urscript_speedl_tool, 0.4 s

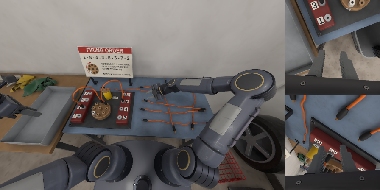R 43 582 437, -69 70 19, 30 51 -80, 28. L -485 389 196, 9 98 18, 88 0 -47, 28. Base. Head 3 53. Camera 701, 0 80 60, 100 0 0

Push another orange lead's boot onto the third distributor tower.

speedl(in_tool([0.098, 0.028, 0.032, -0.01, 0.00, 1.50]), a=5) # right
rq_move(191) # right
speedl(in_tool([0.000, 0.000, 0.000, 0.00, 0.00, 0.00]), a=5) # left
rq_move(190) # left
set_base([0.000, 0.000, 0.000])
set_head([0.00, 0.00])
